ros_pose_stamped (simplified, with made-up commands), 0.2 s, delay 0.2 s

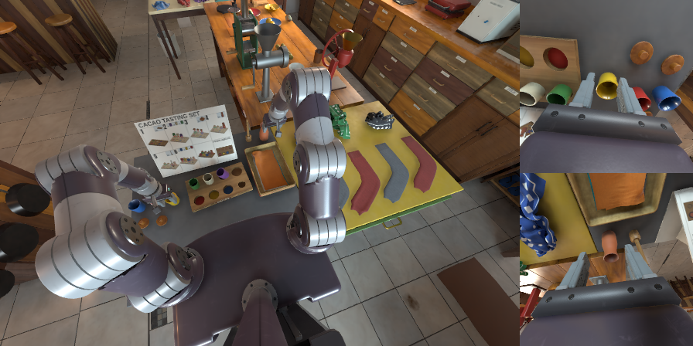R 588 -261 190, 35 -1 -94, 1 100 0, 65. L 385 293 97, 1 -1 -100, 1 100 -1, 42. Base. Camera 6 -19 844, 47 -15 -87, -30 -96 0
right_pose: {position: {x: 0.5875, y: -0.2608, z: 0.1902}, orientation: {x: 0.006, y: 0.984, z: -0.002, w: 0.176}}
right_gripper: {position: 0.0650}
left_pose: {position: {x: 0.3852, y: 0.2933, z: 0.0972}, orientation: {x: 0.007, y: 1.000, z: -0.005, w: 0.004}}
left_gripper: {position: 0.0419}
base: {forward: 0.0000, left: 0.0000, turn_left: 0.000}

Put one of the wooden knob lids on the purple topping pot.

right_pose: {position: {x: 0.5877, y: -0.2608, z: 0.1902}, orientation: {x: 0.006, y: 0.984, z: -0.002, w: 0.176}}
left_pose: {position: {x: 0.3597, y: 0.3555, z: 0.0701}, orientation: {x: 0.007, y: 1.000, z: 0.001, w: 0.000}}
left_gripper: {position: 0.0389}
